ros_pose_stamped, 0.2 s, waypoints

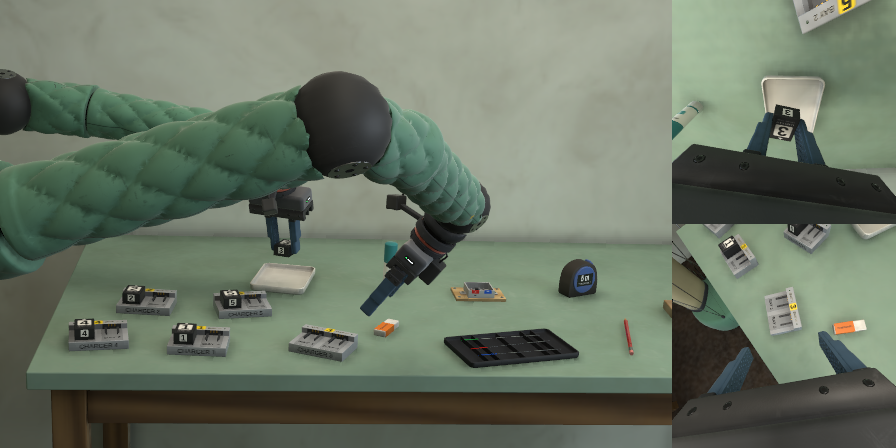R 759 -491 108, -14 57 -81, 97 23 0, 92. L 936 -163 88, 28 6 -96, -23 97 0, 31. Camera -676 -1390 703, 79 55 -27, 58 -82 4
right_pose: {position: {x: 0.7590, y: -0.4910, z: 0.1084}, orientation: {x: -0.590, y: -0.748, z: -0.189, w: 0.240}}
right_gripper: {position: 0.0923}
left_pose: {position: {x: 0.9357, y: -0.1625, z: 0.0882}, orientation: {x: -0.115, y: 0.983, z: 0.016, w: 0.144}}
left_gripper: {position: 0.0310}

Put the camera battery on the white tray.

right_pose: {position: {x: 0.7592, y: -0.4912, z: 0.1081}, orientation: {x: -0.590, y: -0.748, z: -0.189, w: 0.241}}
left_pose: {position: {x: 0.9581, y: -0.1444, z: 0.0661}, orientation: {x: -0.115, y: 0.983, z: 0.016, w: 0.143}}
left_gripper: {position: 0.0214}
